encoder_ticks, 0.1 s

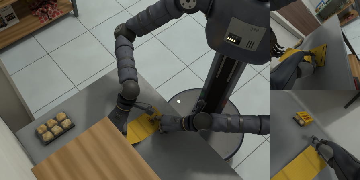R joints 21 45 -28 107 27 -75 43, 536 -296 93, -4 2 -100, 99 -16 -4, 0, tips 64 96 80, 23 81 105, 5 80 109, -14 78 106, -32 68 91. L joints 33 11 -72 88 47 -42 -25, 394 -154 0, 12 -19 -97, -8 98 -20, 0, tips 32 -78 94, 27 -108 122, 5 -40 64, -10 -38 59, -22 -38 55. Torso joints 780. Base. Camera 988 -32 1309, -47 -21 -86, -43 90 1
2291,2557,1724,3263,2361,1193,2532,0,64,96,80,23,81,105,5,80,109,-14,78,106,-32,68,91,2424,2172,1228,3051,2588,1570,1768,0,32,-78,94,27,-108,122,5,-40,64,-10,-38,59,-22,-38,55,780,0,0,2048

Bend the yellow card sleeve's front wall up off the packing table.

2295,2554,1722,3256,2367,1189,2528,0,64,96,80,23,81,105,5,77,110,-14,78,106,-32,68,91,2426,2159,1221,3031,2560,1545,1784,0,33,-78,95,25,-91,126,5,-40,63,-10,-37,59,-22,-37,55,779,0,0,2048
